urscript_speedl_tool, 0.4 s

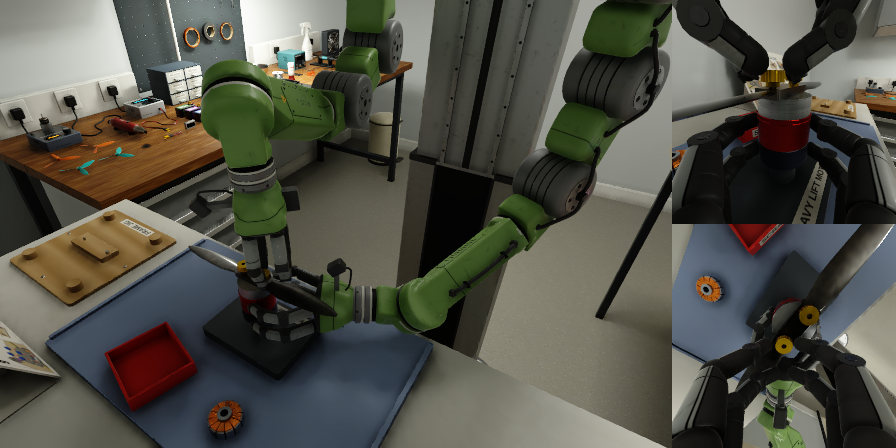R -94 388 454, 8 100 1, -10 0 99, 23, tips 18 -20 146, 18 19 146, -18 11 144, -18 -11 144. L -121 463 464, -100 0 5, 5 0 100, 49, tips 18 32 146, 18 -33 146, -18 -34 146, -18 33 146. Base. Camera 549, 0 56 83, 100 0 0

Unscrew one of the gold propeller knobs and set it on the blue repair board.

speedl(in_tool([0.012, -0.030, -0.002, 0.15, 0.00, 2.01]), a=5) # right
rq_move(211) # right
set_thumb([0.000, 0.003, 0.000]) # right
set_index([0.000, 0.000, 0.000]) # right
set_middle([0.000, 0.011, 0.004]) # right
set_ring([0.000, -0.011, 0.004]) # right
speedl(in_tool([0.000, 0.000, 0.000, 0.00, 0.00, 0.00]), a=5) # left
rq_move(185) # left
set_thumb([0.000, 0.000, 0.000]) # left
set_index([0.000, 0.000, 0.000]) # left
set_middle([0.000, 0.000, 0.000]) # left
set_ring([0.000, 0.000, 0.000]) # left
set_base([0.000, 0.000, 0.000])
